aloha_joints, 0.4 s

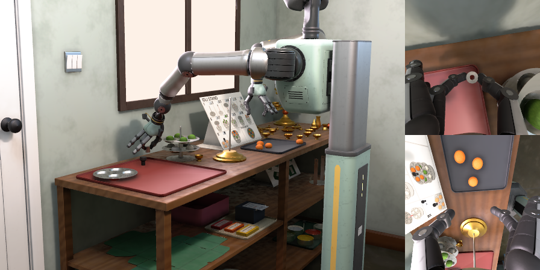R joints 127 59 -133 107 -75 15 -47, 489 -384 199, -1 0 -100, -100 -1 1, 69, tips 0 -44 145, 23 101 131, 0 43 147, -23 101 131. L joints 92 13 -126 58 -35 2 -140, 787 109 69, 48 -14 -87, -26 -97 1, 16, tips 0 17 144, 23 -93 137, 0 -17 146, -23 -90 139. Torso joints 732. Base. Camera -721 1886 532, 55 -82 -17, -83 -56 0
[1.608, 0.224, -2.199, 1.010, -0.609, 0.031, -2.449, 0.12, 0.000, 0.017, 0.144, 0.023, -0.093, 0.137, 0.000, -0.017, 0.146, -0.023, -0.090, 0.139, 2.218, 1.025, -2.313, 1.873, -1.316, 0.257, -0.817, 0.55, 0.000, -0.044, 0.145, 0.023, 0.101, 0.131, 0.000, 0.043, 0.147, -0.023, 0.101, 0.131, 0.732, 0.000, 0.000, 0.000]

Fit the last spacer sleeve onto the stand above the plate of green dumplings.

[1.808, 0.267, -2.118, 1.318, -0.788, -0.044, -2.292, 0.01, 0.000, 0.002, 0.138, 0.023, -0.082, 0.144, 0.000, 0.006, 0.136, -0.023, -0.089, 0.140, 2.217, 1.025, -2.313, 1.872, -1.316, 0.257, -0.817, 0.55, 0.000, -0.044, 0.145, 0.023, 0.104, 0.128, 0.000, 0.043, 0.147, -0.023, 0.103, 0.129, 0.732, 0.000, 0.000, 0.000]
